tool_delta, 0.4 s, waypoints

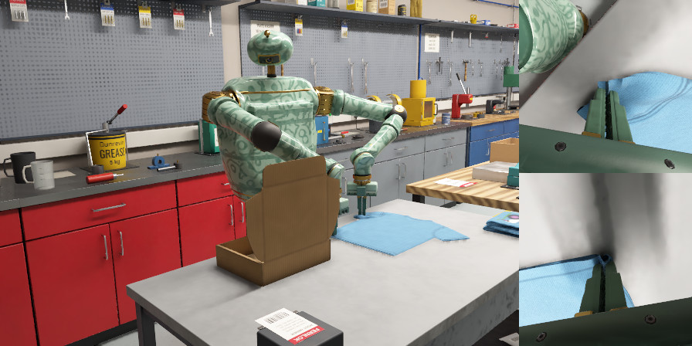R 234 511 1535, 1 100 1, -64 0 76, 3. L 381 508 1739, 0 100 -1, 96 -1 -30, 4. Base. Camera 525, -1 19 98, 100 4 0

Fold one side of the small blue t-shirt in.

R500498499498501500503 L498503489502500504502
